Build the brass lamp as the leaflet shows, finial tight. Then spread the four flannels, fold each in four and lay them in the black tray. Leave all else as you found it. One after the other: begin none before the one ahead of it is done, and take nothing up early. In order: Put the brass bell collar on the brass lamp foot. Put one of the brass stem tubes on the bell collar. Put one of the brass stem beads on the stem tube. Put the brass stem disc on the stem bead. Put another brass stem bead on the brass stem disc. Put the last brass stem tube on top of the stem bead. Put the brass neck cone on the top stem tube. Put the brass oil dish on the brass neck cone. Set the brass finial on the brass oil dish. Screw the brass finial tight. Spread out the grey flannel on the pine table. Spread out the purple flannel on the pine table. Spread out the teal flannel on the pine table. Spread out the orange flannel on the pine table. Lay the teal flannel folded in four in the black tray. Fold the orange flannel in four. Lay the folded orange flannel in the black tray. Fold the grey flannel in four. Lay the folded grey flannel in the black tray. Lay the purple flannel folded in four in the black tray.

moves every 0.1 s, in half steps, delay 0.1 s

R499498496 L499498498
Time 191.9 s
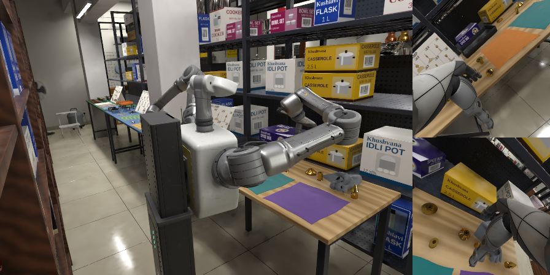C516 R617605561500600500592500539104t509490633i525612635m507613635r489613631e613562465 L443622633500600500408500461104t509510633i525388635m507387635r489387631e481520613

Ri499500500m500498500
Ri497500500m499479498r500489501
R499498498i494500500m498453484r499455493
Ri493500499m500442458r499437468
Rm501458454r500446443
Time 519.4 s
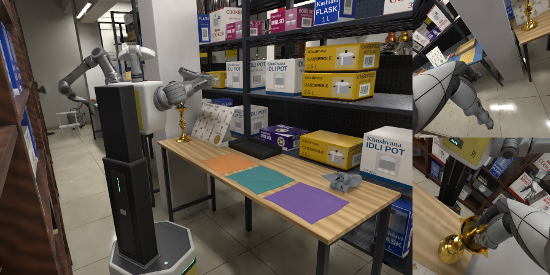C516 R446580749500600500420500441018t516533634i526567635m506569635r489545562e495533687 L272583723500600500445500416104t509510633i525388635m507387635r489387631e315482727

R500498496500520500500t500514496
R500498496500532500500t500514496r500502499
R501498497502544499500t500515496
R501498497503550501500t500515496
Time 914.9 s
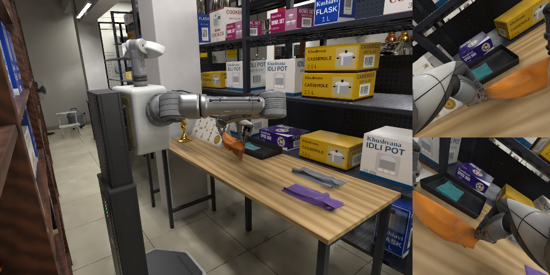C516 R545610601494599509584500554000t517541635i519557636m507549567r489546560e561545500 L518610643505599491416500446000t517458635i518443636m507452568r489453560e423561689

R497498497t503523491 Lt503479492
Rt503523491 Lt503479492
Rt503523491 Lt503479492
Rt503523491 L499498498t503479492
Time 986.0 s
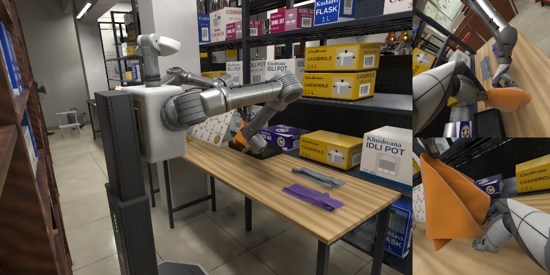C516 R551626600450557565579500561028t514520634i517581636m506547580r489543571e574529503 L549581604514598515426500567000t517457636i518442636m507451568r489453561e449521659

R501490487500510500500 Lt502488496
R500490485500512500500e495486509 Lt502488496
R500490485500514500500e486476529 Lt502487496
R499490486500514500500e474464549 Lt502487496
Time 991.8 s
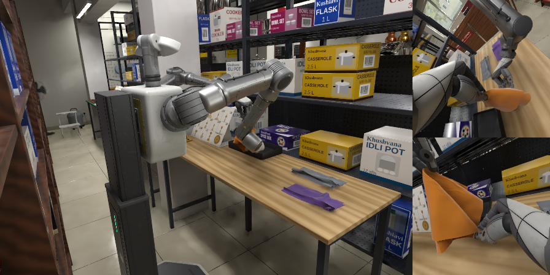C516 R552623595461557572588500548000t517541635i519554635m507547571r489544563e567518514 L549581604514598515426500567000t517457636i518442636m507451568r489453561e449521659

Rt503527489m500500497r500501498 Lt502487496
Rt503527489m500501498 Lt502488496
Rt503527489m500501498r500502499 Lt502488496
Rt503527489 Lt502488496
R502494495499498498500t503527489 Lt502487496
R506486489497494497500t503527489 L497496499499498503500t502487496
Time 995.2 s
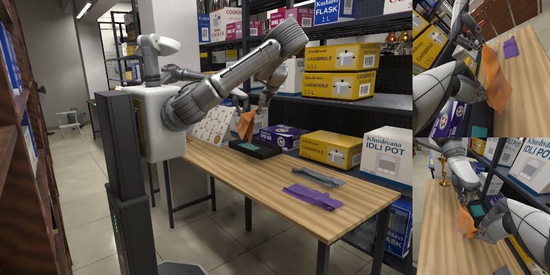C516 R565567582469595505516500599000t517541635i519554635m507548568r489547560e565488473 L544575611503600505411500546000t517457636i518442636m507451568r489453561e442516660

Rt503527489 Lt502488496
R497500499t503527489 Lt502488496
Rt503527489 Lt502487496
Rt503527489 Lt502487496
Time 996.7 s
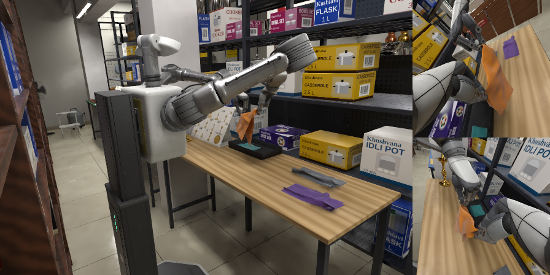C516 R564567583470595505516500599000t517541635i519554635m507548568r489547560e574506467 L545575611503600505411500546000t517457636i518442636m507451568r489453561e442516660

Rt503527489e528592493 Lt502488496
Rt503527489e523594499 Lt502488496
Rt503527489e519594503 Lt502487496
Rt503527489e514592514 Lt502487496
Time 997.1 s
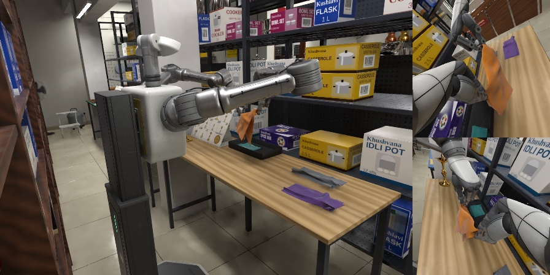C516 R564567582470595505517500599000t517541635i519554635m507548568r489547560e579525466 L544575611503600505411500546000t517457636i518442636m507451568r489453561e442516660

Rt503527489e510594520 Lt502487496
R497498499t503527489e505568513 Lt502487496
Rt503527489e502532510 Lt502487496
Rt503527489 Lt502487496
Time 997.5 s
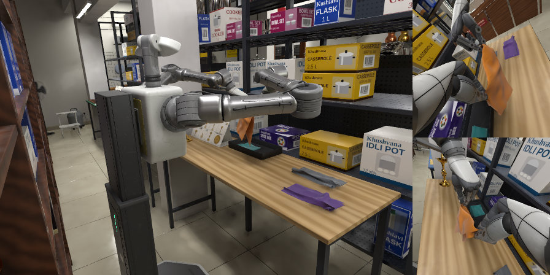C516 R565567582469595505517500599000t517541635i519554635m507548568r489547560e580539468 L545575611503600505411500546000t517457636i518442636m507451568r489453561e442516660

Rt503527489 Lt502488496
Rt503527489 Lt502488496
Rt503527489 Lt502487496
Rt503527489 Lt502487496
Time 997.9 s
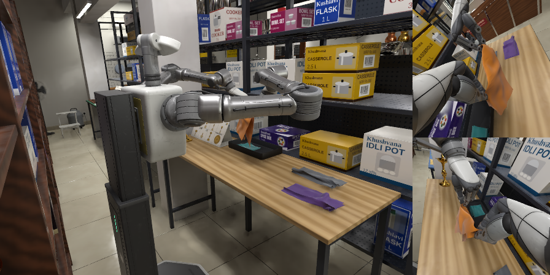C516 R564567582469595505516500599000t517541635i519554635m507548568r489547560e580539468 L544575611503600505411500546000t517457636i518442636m507451568r489453561e442516660

Rt503527489 Lt502487496
Rt503527489 Lt502487496
Rt503527489 Lt502488496e506528504
Rt503527489 Lt502488496e508558510
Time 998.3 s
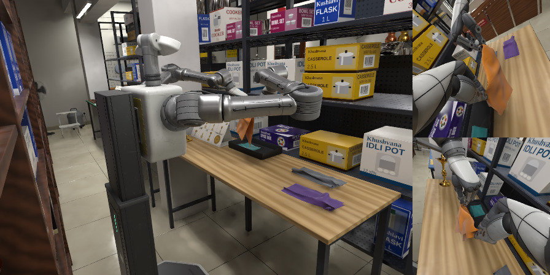C516 R564567582469595505516500599000t517541635i519554635m507548568r489547560e580539468 L544575611503600505411500546000t517457636i518442636m507451568r489453561e442518660

Rt503527489 Lt502487496e511574511
Rt503527489 Lt502487496e516576507
Rt503527489 Lt502487496e519580503
Rt503527489 Lt502487496i502510497e522582500
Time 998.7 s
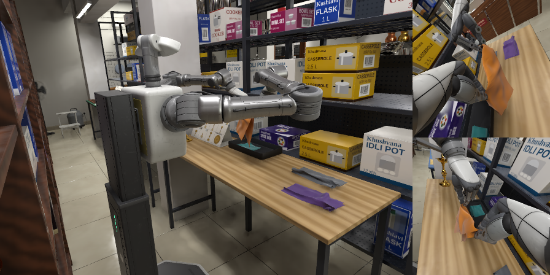C516 R564568583469595505516500599000t517541635i519554635m507548568r489547560e580539468 L544575611503600505411500546000t517457636i518442636m507451568r489453561e444534662

Rt503527489e500502506 Lt502485495i502512496e522584496
Rt503527489 Lt502487496i502509497e530612490
Rt503527489 Lt502486495i502511496e525590488
Rt503527489 Lt502483494i502513495e518544491
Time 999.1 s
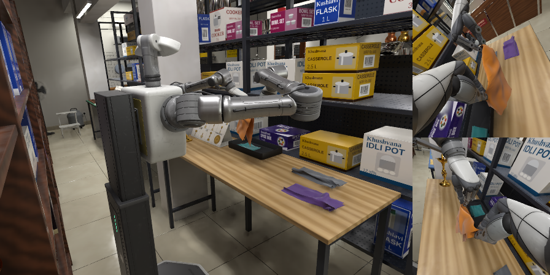C516 R564567582469595505516500599000t517541635i519554635m507548568r489547560e580540468 L544575611503600505411501546000t517457636i518442636m507452568r489453561e447552661

Rt503527489e500498500 L499500496501500502500t502485495i502512496
Rt503527489 Lt501487496i501509497
Rt503527489 Lt501487496
Rt503527489 L497498499t501487496
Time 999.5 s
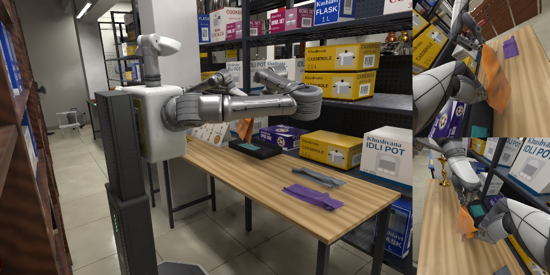C516 R564567582469595505516500599000t517541635i519554635m507548568r489547560e580539468 L544575611502600505411500546000t517457636i518442636m507452568r489453561e448553661

Rt503527489 Lt502487496
Rt503527489 Lt502487496
Rt503527489 Lt502487496
Rt503527489 Lt502488496
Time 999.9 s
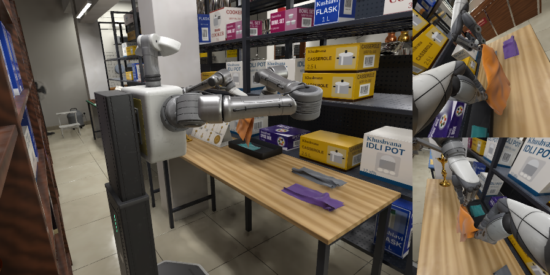C516 R564567583469595505516500599000t517541635i519554635m507548568r489547560e580539468 L544575611502600505411500546000t517457636i518442636m507452568r489453561e448553661

Rt503527489 Lt501495497i501503498m500500502r500501503
Rt503527489 Lt499506499i500494500m500501508r500503507
Rt503527489 Lt498512499i499488500m500500508r500501507
Rt503527489 Lt498514499i498487500m500501505r500501506
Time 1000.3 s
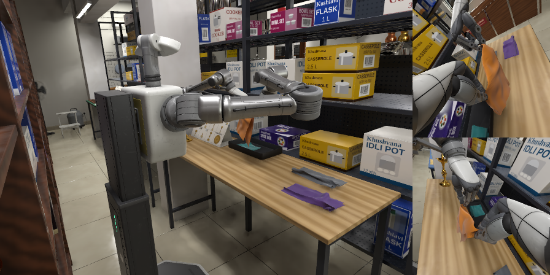C516 R564567582469595505516500599000t517541635i519554635m507548568r489547560e580539468 L544575611502600505411500546000t517459634i518439635m507452573r489456565e448553661

Rt503527489 Lt499509500i499492500m500500502r500501505
Rt503527489 Lm500500502
Rt503527489 Lm500500502
Rt503527489 Lm500500502
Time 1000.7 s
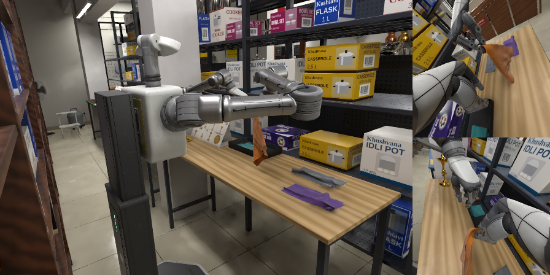C516 R564567582469595505516500599000t517541635i519554635m507548568r489547560e580539468 L544575611502600505411500546013t515470634i517429636m507452577r489457571e448553661

Rt503527489 Lm500500502
Rt503527489
Rt503527489 Lm500500502
Rt503527489
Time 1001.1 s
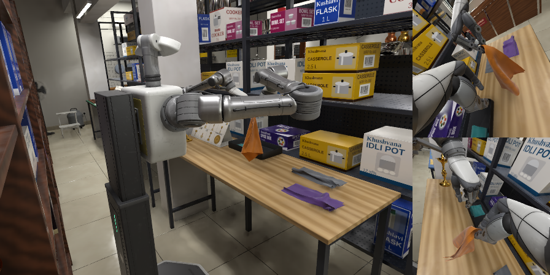C516 R564567582469595505516500599000t517541635i519554635m507548568r489547560e580539468 L544575611502600505411500546013t515470634i517429636m507452579r489457571e448553661

Rt503527489
Rt503527489
Rt503527489
Rt503527489
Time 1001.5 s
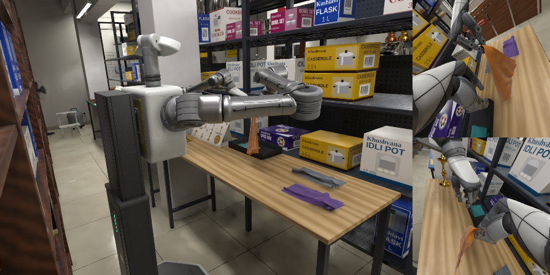C516 R564567582469595505516500599000t517541635i519554635m507548568r489547560e580539468 L544575611502600505411500546013t515470634i517429636m507453580r489457571e448553661

Rt503527489
Rt503527489
Rt503527489
Rt503527489
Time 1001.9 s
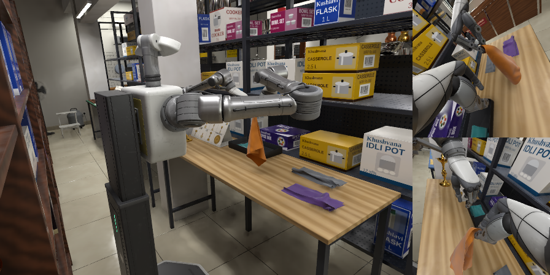C516 R564567582469595505516500599000t517541635i519554635m507548568r489547560e580539468 L544575611502600505411500546013t515470634i517429636m507453580r489457571e448553661

Rt503527489 L498498501500498500500t500502500i500498500
R498496501500502500500t503527489 L491494510498496501500t499505500i499495500
R496492501500506500500t503527489 L483492522496494501500t499508500i500492500
R493490505502508499500t503527489 L476494533494490502500t499508500i500492500
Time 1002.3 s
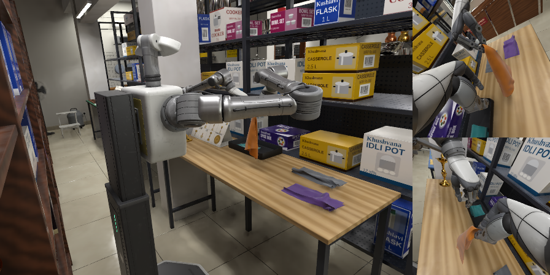C516 R565567583469595505518500598000t517541635i519554635m507548568r489547560e580539468 L543574613502600504410500544018t515473634i516426636m507452580r489457571e446552661

R492488507501510497500t503527489 L473496541490486502500
R492488507499512498500t503527489 L474508538486482503500
R492488507500512500500t503527489 L481518533484480504500
R494488507500512500500t503527489 L487530527481478505500
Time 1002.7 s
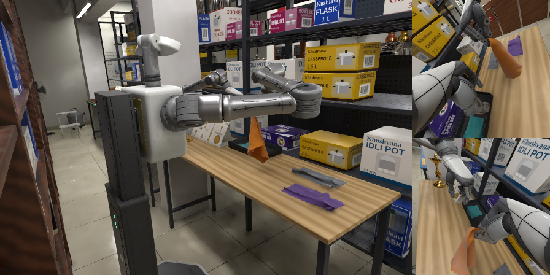C516 R563565585471595508526500597000t517541635i519554635m507548568r489547560e580537469 L538575621500600495406501533028t514480634i517419636m507452580r489457571e436554663

R494488507499512498500t503527489 L491538521481476505500
R494490507499510498500t503527489 L492542518480476504500
R492490507500510500500t503527489 L492542518478476504500
R492490507500512500500t503527489 L491542516478476504500
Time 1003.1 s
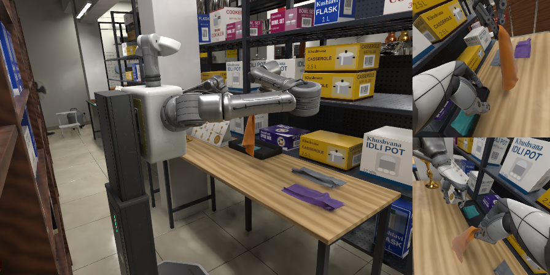C516 R562563587472595510534500594000t517541635i519554635m507548568r489547560e580536472 L537584626498598479401502516028t514480634i517419636m507452580r489457571e430560663

R492490507499512498500t503527489 L494542511479476502500
R492490507499512498500t503527489 L497544508480474499500
R493490509499512498500t503527489 L499544503480474499500
R493492509499512498500t503527489 L502542499480476497500
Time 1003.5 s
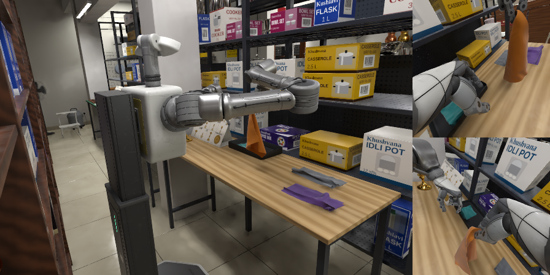C516 R561561589474596512542500591000t517541635i519554635m507548568r489547560e580534474 L536594628502593464400501497028t514480634i517419636m507452580r489457571e423568662

R492492507499512498500t503527489 L504542499479476495500
R494490507502512499500t503527489 L501544497480474497500
R494490507502510499500t503527489 L500544496480476497500
R493492505499508498500t503527489 L502534495484480498500
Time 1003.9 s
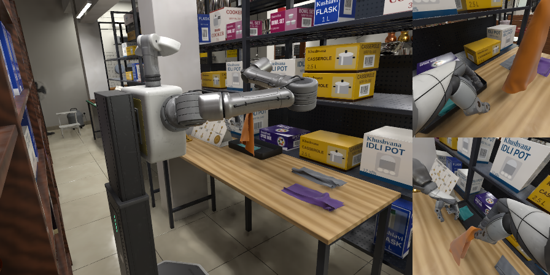C516 R560559592476596514550500586000t517541635i519554635m507548568r489547560e580533477 L537603627512586450403501478028t514480634i517419636m507453580r489457571e418578659

R494494502499506498500t503527489 L501522497490486497500
R498496501500504500500t503527489 L499510498495494498500
Rt503527489
Rt503527489
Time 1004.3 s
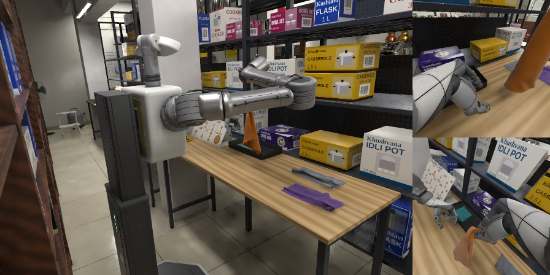C516 R559559593477596515554500584000t517541635i519553635m507548568r489547560e580532479 L537607627518582445405500470028t514480634i517419636m507453580r489457571e416581657

Rt503527489
Rt503527489
Rt503527489
R498498494t503527489 L500498496
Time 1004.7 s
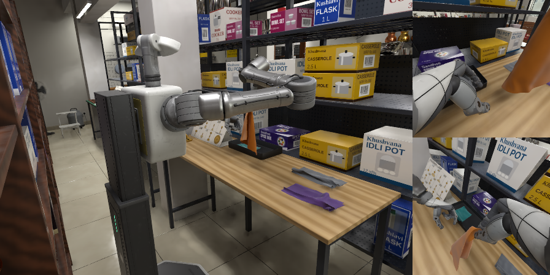C516 R559559593477596515554500584000t517541635i519553635m507548568r489547560e580532479 L537607627518582445405500470028t514480634i517419636m507453580r489457571e417581657

R500498494t503527489
Rt503527489
Rt503527489
Rt503527489
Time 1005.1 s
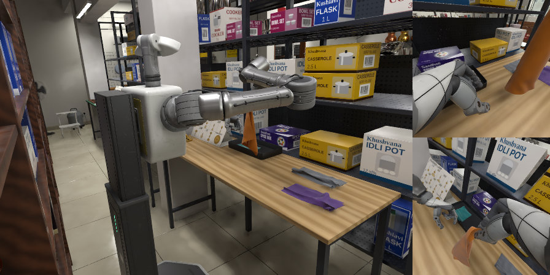C516 R559559592477596515554500584000t517541635i519553635m507548568r489547560e580532478 L538607627518582445405500470028t514480634i517419636m507453580r489457571e417582657

Rt503527489
Rt503527489
Rt503527489
Rt503527489
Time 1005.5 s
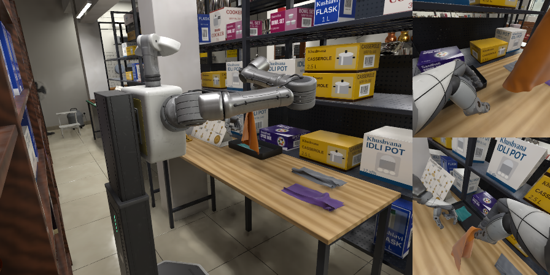C516 R559559592477596515554500584000t517541635i519553635m507548568r489547560e580532479 L538607627518582445405500470028t514480634i517419636m507453580r489457571e417582657

Rt503527489
Rt503527489
Rt503527489
Rt503527489
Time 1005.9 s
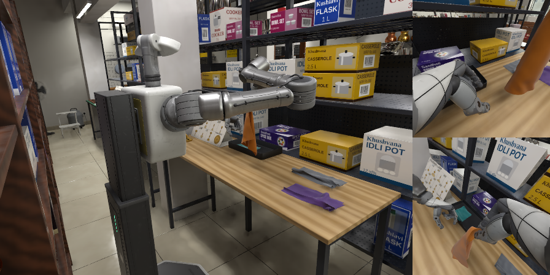C516 R559559592477596515554500584000t517541635i519553635m507548568r489547560e580532479 L538607627518582445405500470028t514480634i517419636m507453580r489457571e417582657

Rt503527489
Rt503527489
Rt503527489
Rt503527489
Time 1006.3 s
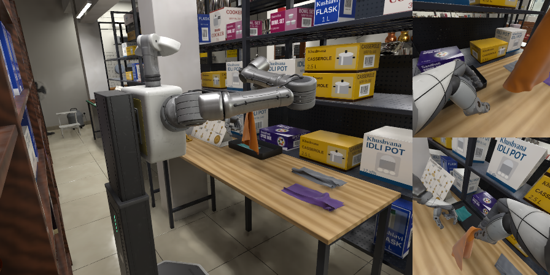C516 R559559592477596515554500584000t517541635i519553635m507548568r489547560e580532479 L538607627518582445405500470028t514480634i517419636m507453580r489457571e417582657

Rt503527489
Rt503527489
Rt503527489
Rt503527489
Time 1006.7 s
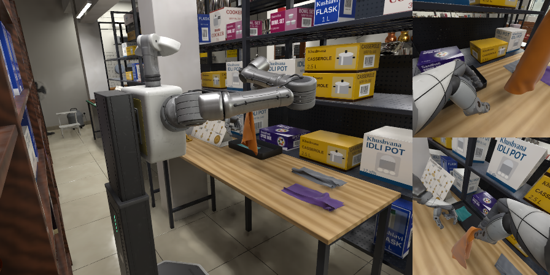C516 R559559592477596515554500584000t517541635i519553635m507548568r489547560e580532479 L538607627518582445405500470028t514480634i517419636m507453580r489457571e417582657

Rt503527489
Rt503527489
Rt503527489
Rt503527489
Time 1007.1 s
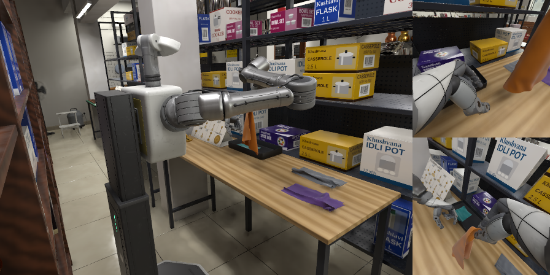C516 R559559592477596515554500584000t517541635i519553635m507548568r489547560e580532479 L538607627518582445405500470028t514480634i517419636m507453580r489457571e417582657

Rt503527489
Rt503527489
Rt503527489
Rt503527489
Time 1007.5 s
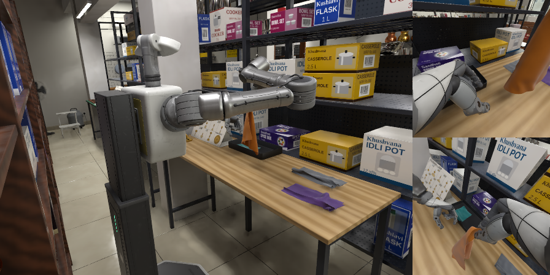C516 R559559592477596515554500584000t517541635i519553635m507548568r489547560e580532479 L538607627518582445405500470028t514480634i517419636m507453580r489457571e417582657

Rt503527489
Rt503527489
Rt503527489
Rt503527489
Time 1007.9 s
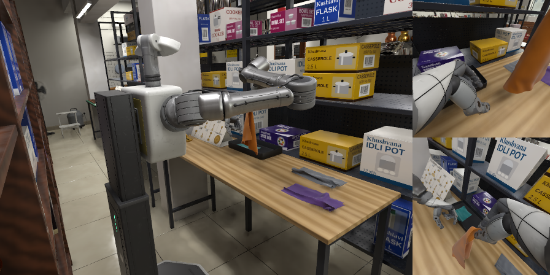C516 R559559592477596515554500584000t517541635i519553635m507548568r489547560e580532479 L538607627518582445405500470028t514480634i517419636m507453580r489457571e417582657

Rt503527489
Rt503527489
Rt503527489
Rt503527489
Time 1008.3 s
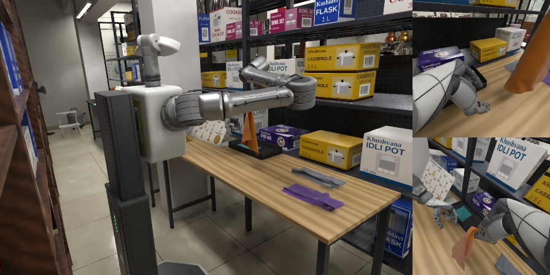C516 R559559592477596515554500584000t517541635i519553635m507548568r489547560e580532479 L538607627518582445405500470028t514480634i517419636m507453580r489457571e417582657

Rt503527489
Rt503527489
Rt503527489
Rt503527489
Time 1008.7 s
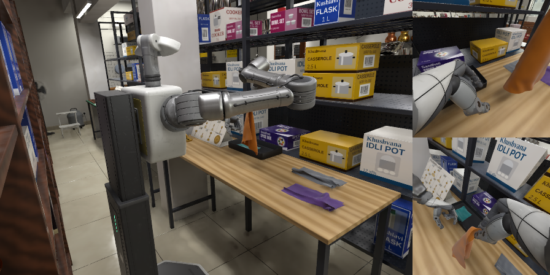C516 R559559592477596515554500584000t517541635i519553635m507548568r489547560e580532479 L538607627518582445405500470028t514480634i517419636m507453580r489457571e417582657

Rt503527489
Rt503527489
Rt503527489
Rt503527489
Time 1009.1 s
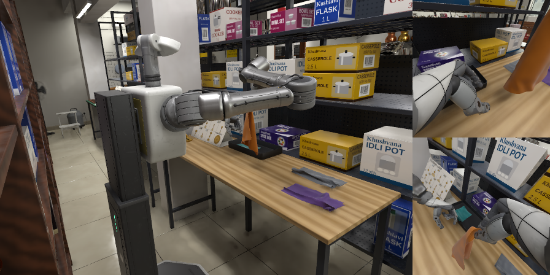C516 R559559592477596515554500584000t517541635i519553635m507548568r489547560e580532479 L538607627518582445405500470028t514480634i517419636m507453580r489457571e417582657

Rt503527489
Rt503527489
Rt503527489
Rt503527489
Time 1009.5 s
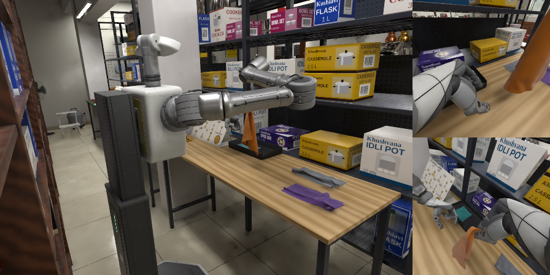C516 R559559592477596515554500584000t517541635i519553635m507548568r489547560e580532479 L538607627518582445405500470028t514480634i517419636m507453580r489457571e417582657

Rt503527489
Rt503527489
Rt503527489
Rt503527489
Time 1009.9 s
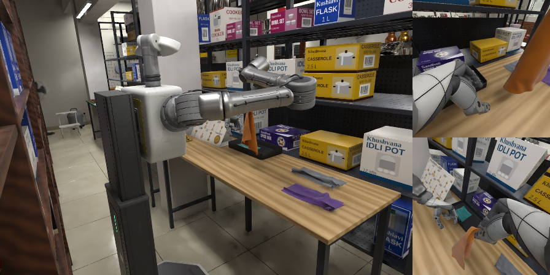C516 R559559592477596515554500584000t517541635i519553635m507548568r489547560e580532479 L538607627518582445405500470028t514480634i517419636m507453580r489457571e417582657

Rt503527489
Rt503527489
Rt503527489
Rt503527489
Rt503527489
Rt503527489
R502498499500504500500t503527489 L499496496500494500500
R504498505499512498500t503527489 L496496495500488500500
R507498508499522498500t503527489e497486519 L493494494497480499500
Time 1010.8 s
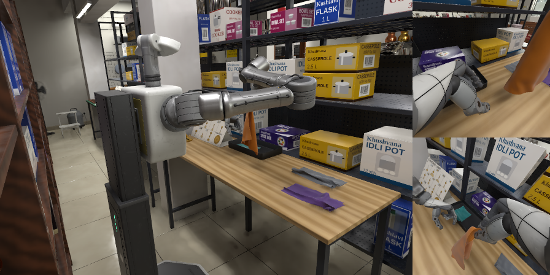C516 R560559593478596515557500582000t517541635i519553635m507548568r489547560e580532480 L537607627520582446406500466028t514480634i517419636m507453580r489457571e416583657

R511498513497530499500t503527489e496486527 L489494494497472497500
R514496514497534497500t503527489 L488494492496470495500
R512498515497534497500t503527489 L490494491496470495500
R512498515499534496500t503527489 L490494491495468498500
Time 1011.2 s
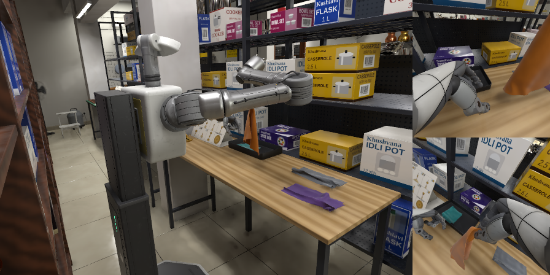C516 R563558597483597518575501566000t517541635i519553635m507548568r489547560e579529486 L536606626534579449416501446028t514480634i517419636m507453580r489457571e412590653

R515498516499534496500t503527489 L490494491495468498500
R514498514497534497500t503527489 L490494491496470495500
R512500515497534497500t503527489 L490494491496468495500
R512496515499534496500t503527489 L491494488497468497500
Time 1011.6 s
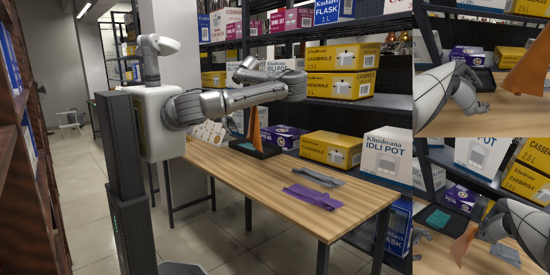C516 R567559601490597520590501545000t517541635i519553635m507548568r489547560e576527495 L534605625548576456432501427028t514480634i517419636m507453580r489457571e412600647

R511498513497534499500t503527489 L493494488497470497500
R508500510497534499500t503527489 L496494484497470497500
R506498509497534499500t503527489e483486543 L499494481499470496500
R503498507497536499500t503527489e482486542 L503494480499468496500
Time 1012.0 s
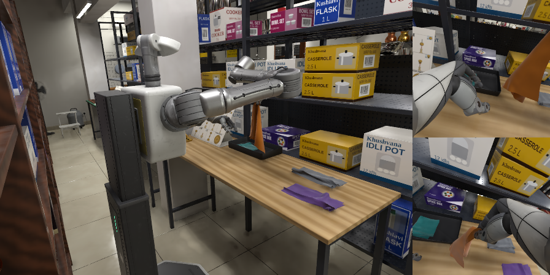C516 R569559604495598520598501520000t517541635i519553635m507548568r489547560e573524504 L534603623559574467451501413028t514480634i517419636m507453580r489457571e416609639

R502496506499534498500t503527489e481478538 L506494476500468494500
R502498506499534498500t503527489e478468537 L508494476500470494500
R502498506497534499500t503528489e475462536 L509494473500470496500
R500498506498534501500t503528489e472460537 L509496473500468496500
